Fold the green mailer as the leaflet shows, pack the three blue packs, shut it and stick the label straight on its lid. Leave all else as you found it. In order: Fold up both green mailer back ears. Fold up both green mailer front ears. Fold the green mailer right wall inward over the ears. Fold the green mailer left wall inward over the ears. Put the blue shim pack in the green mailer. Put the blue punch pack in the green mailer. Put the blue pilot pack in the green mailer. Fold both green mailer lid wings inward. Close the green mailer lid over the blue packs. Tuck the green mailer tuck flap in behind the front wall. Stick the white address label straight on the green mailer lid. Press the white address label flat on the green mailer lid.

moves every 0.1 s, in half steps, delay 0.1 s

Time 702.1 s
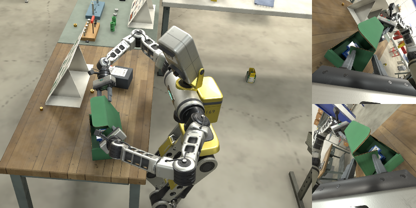C540 R453792596516544412422560516048e488758702 L463792547482544588567440544049e537755467

R474542492517494454500 L472540495503506449500
R478544493517492454500 L475544498503508449500
R482542495515492457500 L481542499503508453500
R489528495509494472500 L490528500503506471500
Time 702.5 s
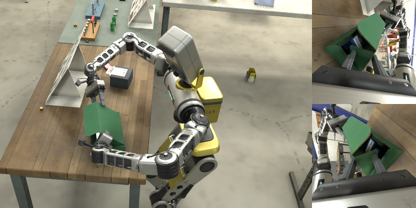C540 R448801595538545419447582521048e477760691 L457801546504545589541418539048e522757474

R497510498502498489500 L497512501
hold
hold
hold
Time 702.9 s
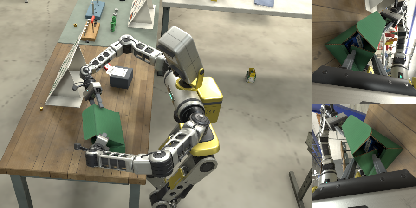C540 R448802595539545419449583521048e476760689 L457802546506544590539417539049e520757475

R500500500508508503504 L500488457489494502500e524474490
R498500503514514507508 L499470420476486503492
R499498504518518510500 L482442430465482495500
R497498505520518509503 L460424470455480481487
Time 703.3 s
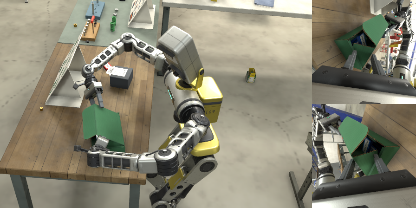C540 R448802595530553421448579533056e478757691 L456796534499557582535423554041e526750474

R494500505519518508500 L446424512446478476500
R494500505519518508503 L444438539443476473491e437412585
R495500507519518508500 L451468568445476474500
R495498507518516510500 L458494587449478475491
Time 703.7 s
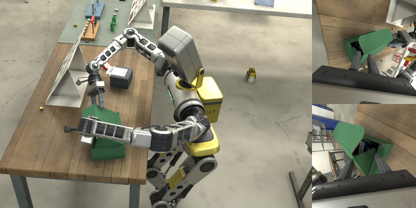C540 R447801597515567427449568552063e481750693 L444783544501587549508451587012e514731491

R497500505511510505500 L462508595451480476500e424466632
L462508595453480477495e426492641
L468508587456480480500
L470506579461482483500
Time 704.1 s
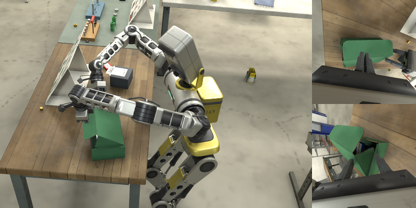C540 R447801597512569429450566556063e482747693 L438784561510597521491479597004e498728520

L477520566469486486495e454554624
Re501492498 L484556552476490489500e464570589
L489568531485494494500e476558554
R498500499502500501500 L495540514492498497500
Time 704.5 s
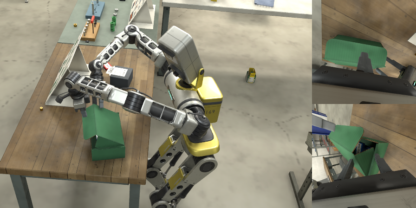C540 R447801597512569429450566556063e482747693 L434793572517598504482499598000e491740541

hold
hold
L498500499
hold
R499500497499500502500 L501510498
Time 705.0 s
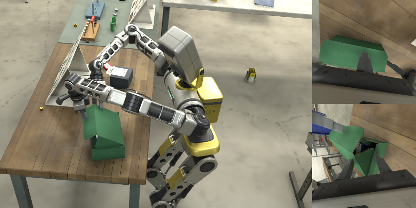C540 R446801597511569429449566556062e482746693 L434794572517598503482500598000e490741542

R496498495499500504500 L502528497500498500500
R496496495 L508538496e497510469
L516536498e500502464
R498500499500498500500 L521526502
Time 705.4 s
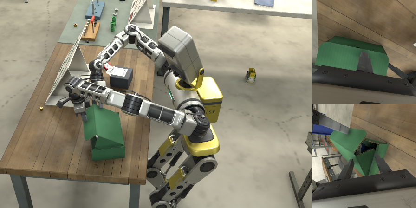C540 R446801596510569429448565556062e482746692 L435800572517598503481500598000e490742537

L523518506
R500502500501500498500 L520514506
R498506499502500494500 L512514503
R497510498501500491500 L504514501
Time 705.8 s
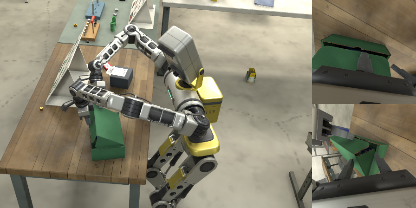C540 R446801596511570429448565556062e481746692 L439804573517598503481500598000e491741533

R494514498502500489500 L500516500
R494516498 L500516500
R494516498501500496500 L498516499
R494516498 L497514501
